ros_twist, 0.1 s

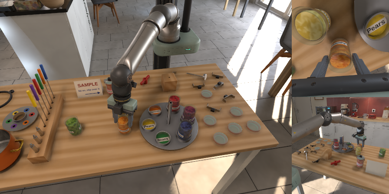R 698 -363 68, 15 -8 -99, 50 87 0, 57. Base. Camera 1168 -327 667, -71 10 -70, 15 99 -2

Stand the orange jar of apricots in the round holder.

twist: {linear: {x: -0.010, y: 0.025, z: 0.060}, angular: {x: 0.00, y: 0.00, z: 0.00}}
gripper: {position: 0.047}
cmd_vel: {linear: {x: 0.000, y: 0.000}, angular: {z: 0.00}}
